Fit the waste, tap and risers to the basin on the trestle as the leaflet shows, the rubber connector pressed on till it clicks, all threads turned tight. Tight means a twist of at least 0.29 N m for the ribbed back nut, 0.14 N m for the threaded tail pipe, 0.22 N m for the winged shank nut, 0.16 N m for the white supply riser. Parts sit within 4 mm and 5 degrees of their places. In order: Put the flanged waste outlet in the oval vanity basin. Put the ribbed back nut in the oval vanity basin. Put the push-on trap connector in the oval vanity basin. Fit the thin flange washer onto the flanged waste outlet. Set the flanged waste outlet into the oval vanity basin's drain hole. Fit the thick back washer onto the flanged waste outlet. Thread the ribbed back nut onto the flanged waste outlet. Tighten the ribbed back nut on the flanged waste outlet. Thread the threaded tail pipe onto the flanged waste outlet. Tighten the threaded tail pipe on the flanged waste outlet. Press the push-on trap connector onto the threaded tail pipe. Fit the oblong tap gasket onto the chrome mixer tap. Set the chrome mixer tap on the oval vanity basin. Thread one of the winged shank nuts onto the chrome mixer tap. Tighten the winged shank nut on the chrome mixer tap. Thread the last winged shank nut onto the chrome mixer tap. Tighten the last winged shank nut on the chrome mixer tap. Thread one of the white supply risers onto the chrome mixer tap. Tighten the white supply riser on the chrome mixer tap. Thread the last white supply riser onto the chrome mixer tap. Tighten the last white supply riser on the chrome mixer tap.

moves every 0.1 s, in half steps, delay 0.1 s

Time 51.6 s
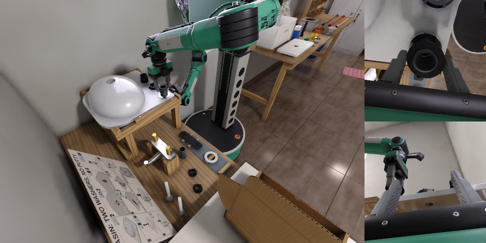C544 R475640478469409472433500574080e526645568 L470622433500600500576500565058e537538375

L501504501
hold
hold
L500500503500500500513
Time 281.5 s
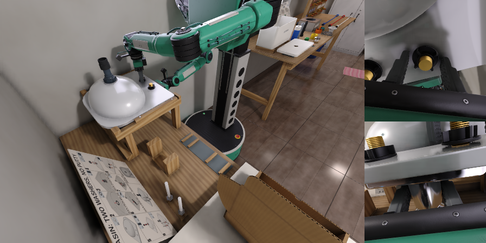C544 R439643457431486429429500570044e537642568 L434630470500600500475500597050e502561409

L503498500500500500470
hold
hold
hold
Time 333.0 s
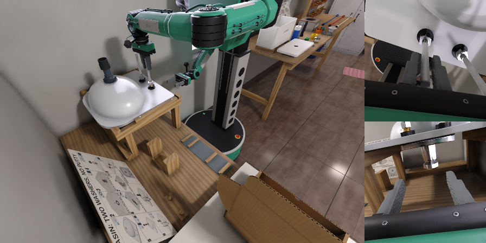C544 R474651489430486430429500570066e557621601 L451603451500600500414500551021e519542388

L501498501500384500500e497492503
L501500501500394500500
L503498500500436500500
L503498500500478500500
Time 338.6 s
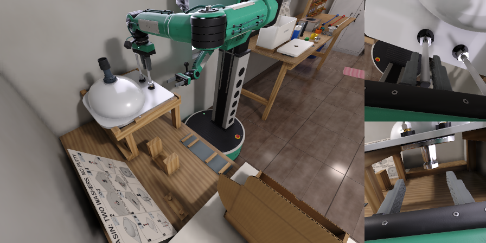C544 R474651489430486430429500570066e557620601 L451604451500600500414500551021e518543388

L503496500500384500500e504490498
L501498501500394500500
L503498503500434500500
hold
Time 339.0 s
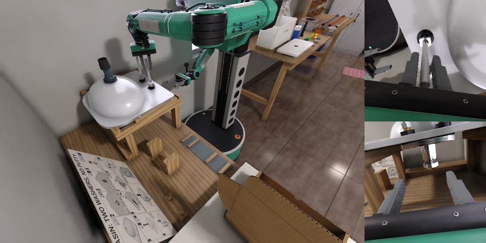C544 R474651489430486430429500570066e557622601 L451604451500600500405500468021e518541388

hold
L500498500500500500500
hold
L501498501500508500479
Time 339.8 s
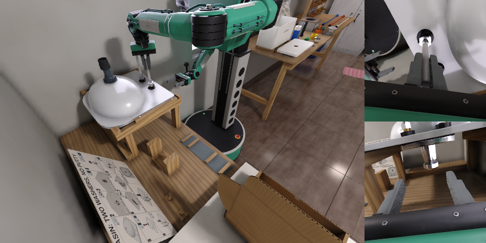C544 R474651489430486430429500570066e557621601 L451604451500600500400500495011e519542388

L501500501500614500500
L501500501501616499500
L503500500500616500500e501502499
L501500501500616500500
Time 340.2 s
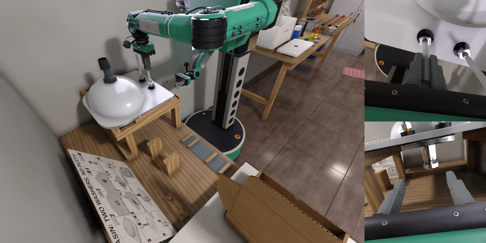C544 R474651489430486430429500570066e557622601 L451604451500600500433500574011e519544388

L501500501500614500500
L501500501500616500500e501504499
L501500501500616500500
L501500501500616500500
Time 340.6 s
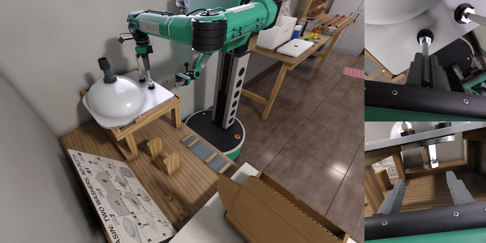C544 R474651489430486430429500570066e557622601 L451604451500600500516500599011e519544388

L501500501500616500500e501504499
L501500501500614500500
L501500501500614500500
L501500501500616500500e501502499
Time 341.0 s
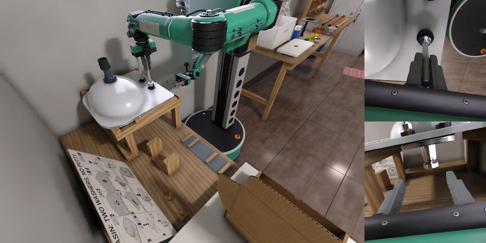C544 R474651489430486430429500570066e557622601 L451605451500600500587500550011e519545388

L501500501500616500500
L501500501500616500500
L501500501500616500500e501502499
L501500501500614500500
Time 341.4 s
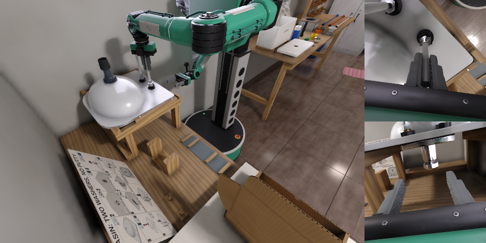C544 R474651489430486430429500570066e557622601 L451605451500600500593500464011e519546388

L501500501500614500500
L501502501500616500500e501504499
L501502501500616500500
L501500501500608500500
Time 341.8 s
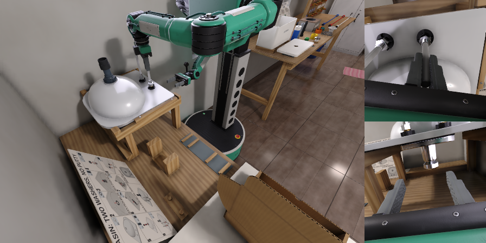C544 R474651489430486430429500570066e557622601 L451605451500600500531500405011e519547388

L503500500500566500500
L501500501500522500500
hold
hold
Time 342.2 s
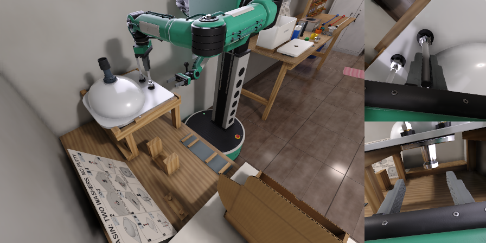C544 R474651489430486430429500570066e557621601 L451605451500600500480500402011e519548388

L501500501500452500510e499494501
L503500500500404500500
L503500500500390500500
L501498501500390500500e499496501
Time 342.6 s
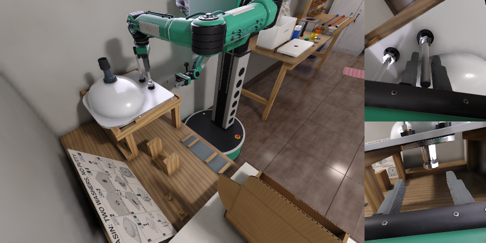C544 R474651489430486430429500570066e557621601 L451605451500600500516500401021e519547388

L501496501500388500500
L501496501500388500500
L503498500500390500500e499496501
L503500500499390499500
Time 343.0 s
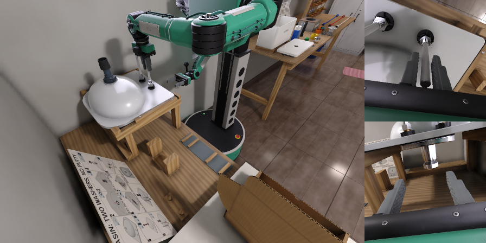C544 R474651489430486430429500570066e557621601 L451605451500600500585500447021e519547388

L501498501499388499500
L503498503500388500500e499496501
L501498501500390500500
L503498500500390500500
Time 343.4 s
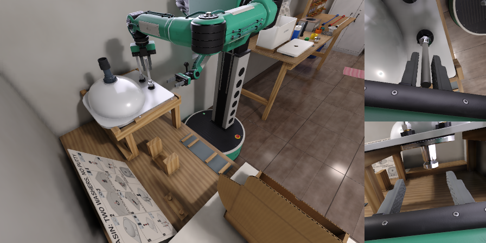C544 R474651489430486430429500570066e557621601 L451605451500600500595500530021e519546388

L503498500500388500500e499496501
L501498501500388500500
L501498501500390500500
L501500501500390500500e497494503
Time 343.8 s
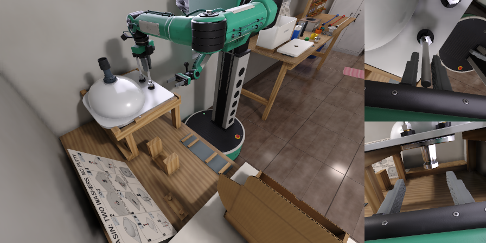C544 R474651489430486430429500570066e557621601 L451605451500600500539500592021e519545388

L501498501500390500500
L503498503500388500500
L503498500500388500500e499498501
L503498500500390500500
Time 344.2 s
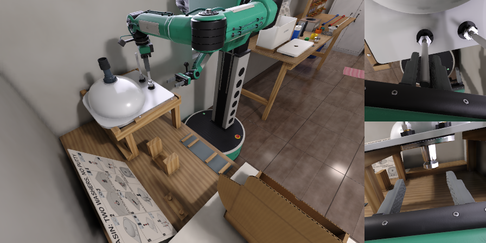C544 R474651489430486430429500570066e557621601 L451605451500600500457500590021e519544388

L503498500500390500500e499494501
L501498501500390500500
L501498501500388500500e497494503
L501498501500396500500
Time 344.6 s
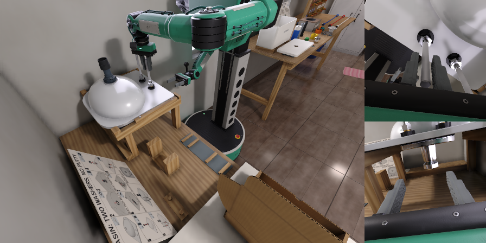C544 R474651489430486430429500570066e557621601 L451605451500600500404500526021e519543388

L503498500500436500500
hold
L501498501500498500500
L501498501
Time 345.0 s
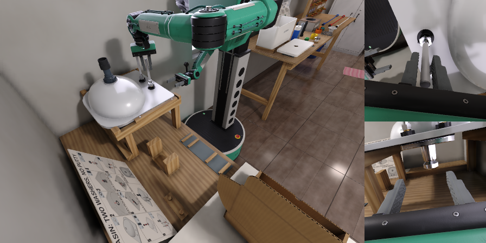C544 R474651489430486430429500570066e557621601 L451605451500600500403500477021e519543388

L501498501499508501479
L503498500500550500500
L503500500500594500500e500502500
L501500501500610500500
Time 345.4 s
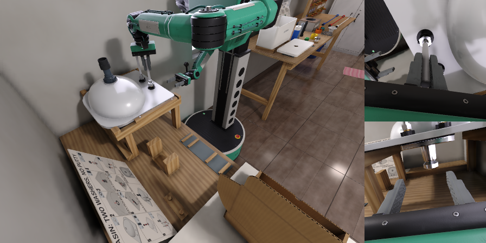C544 R474651489430486430429500570066e557621601 L451605451500600500400500493011e519543388

L501500501500614500500
L501500501500616500500e501504499
L501500501500614500500
L501500501500614500500
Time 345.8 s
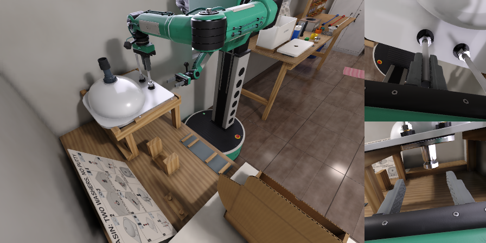C544 R474651489430486430429500570066e557621601 L451605451500600500431500572011e519544388

L503500500500616500500e501502499
L501500501500614500500
L501500501500614500500
L501500501500616500500
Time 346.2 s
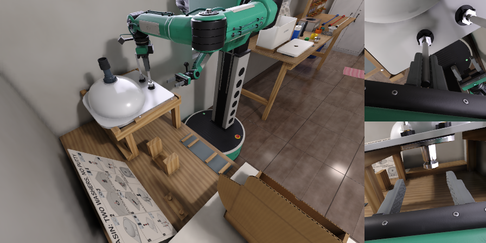C544 R474651489430486430429500570066e557621601 L451605451500600500511500599011e519544388

L501500501500616500500e500502500
L501500501500614500500
L501500501500614500500
L501500501500616500500e501502499
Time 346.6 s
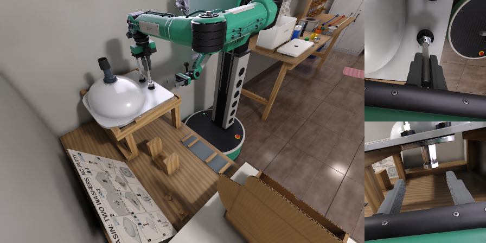C544 R474651489430486430429500570066e557622601 L451605451500600500584500554011e519546388

L503500500500616500500
L501500501500616500500
L501500501500616500500e500502500
L501500501500616500500
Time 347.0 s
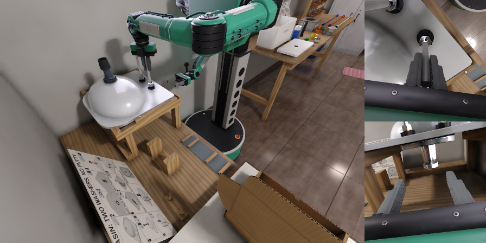C544 R474651489430486430429500570066e557621601 L451605451500600500595500469012e519547388

L501500501500616500500
L501500501500616500500e500502500
L501500501500616500500
L501500501500616500500
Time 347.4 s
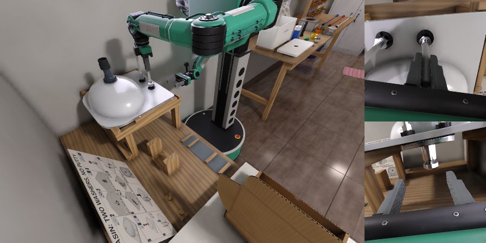C544 R474651489430486430429500570066e557621601 L451605451500600500536500407011e519547388

L501500501500610500500e500502500
L503500500500568500500
L503500500501524501500
hold
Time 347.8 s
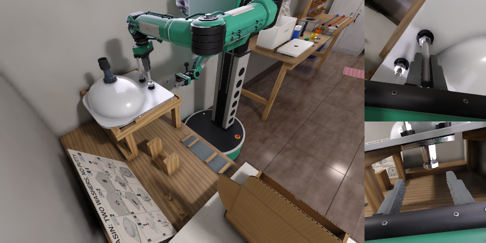C544 R474651489430486430429500570066e557621601 L451605451500600500467500405011e518547388

L501500501500500500500
hold
L503500500500500500540
L503500500500500500540
L501500501500500500540
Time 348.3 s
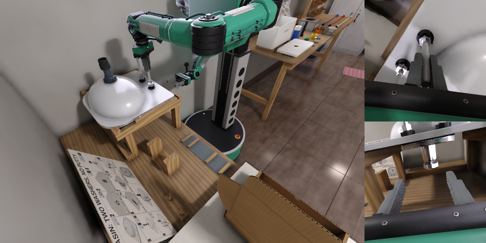C544 R474651489430486430429500570066e557621601 L451605451500600500463500407014e518547388

L501498501500500500524
hold
hold
L501492501
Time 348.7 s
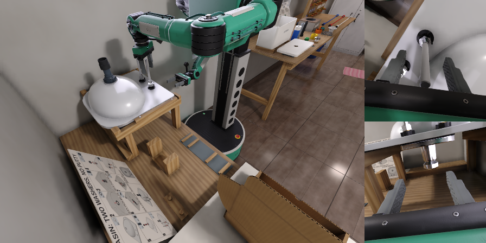C544 R474651489430486430429500570066e557621601 L451606451500600500463500407060e518547388

L501462501
L503430500
L507408501e506446500
L516404501
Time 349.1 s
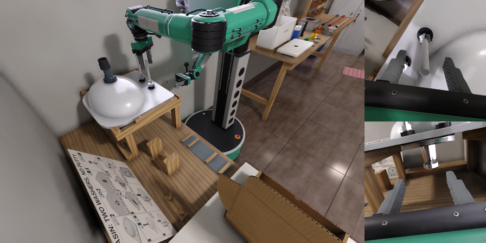C544 R474651489430486430429500570066e557621601 L451598451500600500463500407060e519544388

L551428495
L587460488
L607480484
L610488484e569494452
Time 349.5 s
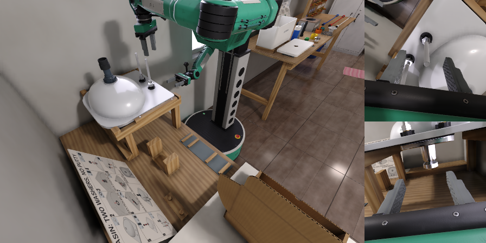C544 R474651489430486430429500570066e557621602 L461582450500600499463499407060e526535383

L606494486e567496456
L599496490e565496462
L586498492
L566500493
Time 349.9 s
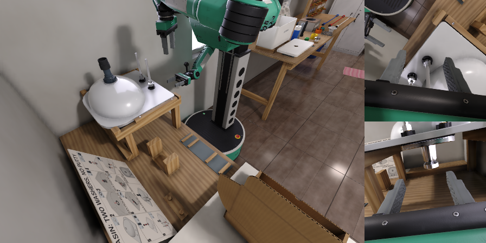C544 R474651489430486430429500570066e557621601 L484581446499600500463499407060e540534373

L538500497
hold
hold
hold
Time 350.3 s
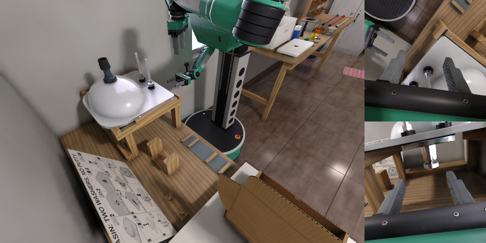C544 R474651489430486430429500570066e557622601 L493581445500600500463500407060e547534370

hold
hold
hold
hold
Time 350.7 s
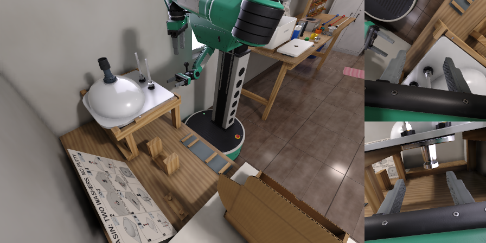C544 R474651489430486430429500570066e557622601 L493581445500600500463500407060e547534370

hold
hold
hold
hold
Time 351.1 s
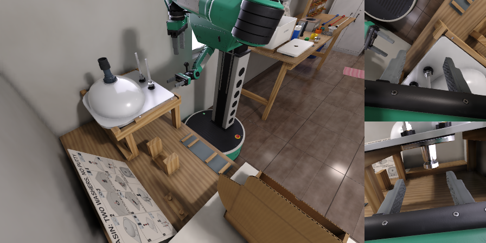C544 R474651489430486430429500570066e557622601 L493581445500600500463500407060e546534370

done
